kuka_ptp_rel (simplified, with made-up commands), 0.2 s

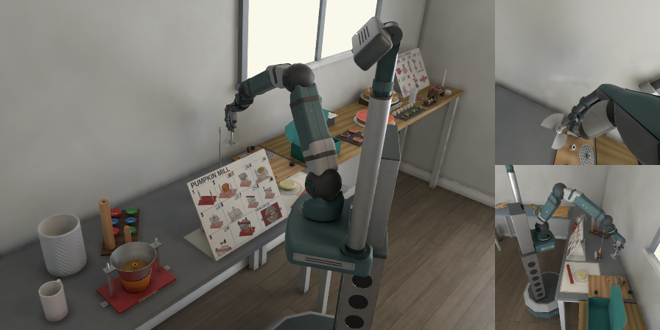R joints 48 26 94 23 0, 489 -449 222, 0 0 -100, 68 -74 0, 0, tips 16 38 124, 24 54 125, 7 52 125. Torso joints 569. Base. Camera 5 1279 1039, 20 -85 -48, -97 -24 2

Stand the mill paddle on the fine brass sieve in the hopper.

PTP_REL {A1 -4.38, A2 -0.23, A3 0.17, A4 0.06, A5 -0.09}
